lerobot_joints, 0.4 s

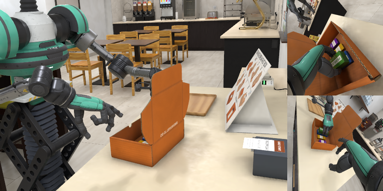R joints 10 51 -4 111 82 -70 -36, 448 -243 153, 9 15 -98, 57 80 17, 73, tips 15 17 124, 25 132 108, 6 77 126, -10 40 66, -22 39 59. L joints 42 24 -47 81 70 -66 -69, 516 30 40, 27 -3 -96, 10 100 0, 42, tips 15 -17 125, 24 -74 125, 6 -74 125, -10 -43 56, -22 -42 51. Torso joints 354. Base. Camera 943 -921 495, -43 86 -28, 90 43 -5
{"right_j1.pos": 10.5, "right_j2.pos": 50.7, "right_j3.pos": -3.6, "right_j4.pos": 111.0, "right_j5.pos": 81.8, "right_j6.pos": -70.0, "right_j7.pos": -35.5, "right_grip.pos": 76, "right_thumb_x.pos": 14.9, "right_thumb_y.pos": 17.2, "right_thumb_z.pos": 124.3, "right_index_x.pos": 25.2, "right_index_y.pos": 132.3, "right_index_z.pos": 108.1, "right_middle_x.pos": 6.2, "right_middle_y.pos": 77.4, "right_middle_z.pos": 126.0, "right_ring_x.pos": -9.8, "right_ring_y.pos": 40.4, "right_ring_z.pos": 66.3, "right_little_x.pos": -21.6, "right_little_y.pos": 38.9, "right_little_z.pos": 59.2, "left_j1.pos": 42.0, "left_j2.pos": 23.6, "left_j3.pos": -46.9, "left_j4.pos": 80.7, "left_j5.pos": 69.5, "left_j6.pos": -65.6, "left_j7.pos": -68.7, "left_grip.pos": 44, "left_thumb_x.pos": 15.5, "left_thumb_y.pos": -16.8, "left_thumb_z.pos": 124.5, "left_index_x.pos": 23.8, "left_index_y.pos": -74.2, "left_index_z.pos": 125.5, "left_middle_x.pos": 6.4, "left_middle_y.pos": -74.0, "left_middle_z.pos": 125.1, "left_ring_x.pos": -10.4, "left_ring_y.pos": -42.9, "left_ring_z.pos": 55.7, "left_little_x.pos": -22.0, "left_little_y.pos": -42.1, "left_little_z.pos": 50.6, "t1.pos": 354.5, "forward.pos": 0.0, "left.pos": 0.0, "turn_left.pos": 0.0}

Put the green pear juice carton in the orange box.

{"right_j1.pos": 10.5, "right_j2.pos": 50.7, "right_j3.pos": -3.6, "right_j4.pos": 111.0, "right_j5.pos": 81.8, "right_j6.pos": -70.0, "right_j7.pos": -35.5, "right_grip.pos": 76, "right_thumb_x.pos": 15.0, "right_thumb_y.pos": 17.2, "right_thumb_z.pos": 124.3, "right_index_x.pos": 25.0, "right_index_y.pos": 132.2, "right_index_z.pos": 108.4, "right_middle_x.pos": 6.3, "right_middle_y.pos": 77.6, "right_middle_z.pos": 126.1, "right_ring_x.pos": -9.9, "right_ring_y.pos": 40.6, "right_ring_z.pos": 66.3, "right_little_x.pos": -21.4, "right_little_y.pos": 38.8, "right_little_z.pos": 58.4, "left_j1.pos": 42.6, "left_j2.pos": 23.8, "left_j3.pos": -46.7, "left_j4.pos": 81.5, "left_j5.pos": 69.6, "left_j6.pos": -66.4, "left_j7.pos": -67.8, "left_grip.pos": 49, "left_thumb_x.pos": 15.3, "left_thumb_y.pos": -14.1, "left_thumb_z.pos": 124.6, "left_index_x.pos": 23.9, "left_index_y.pos": -76.8, "left_index_z.pos": 125.6, "left_middle_x.pos": 6.4, "left_middle_y.pos": -76.7, "left_middle_z.pos": 125.4, "left_ring_x.pos": -10.6, "left_ring_y.pos": -43.2, "left_ring_z.pos": 55.6, "left_little_x.pos": -21.6, "left_little_y.pos": -42.1, "left_little_z.pos": 50.5, "t1.pos": 354.4, "forward.pos": 0.0, "left.pos": 0.0, "turn_left.pos": 0.0}
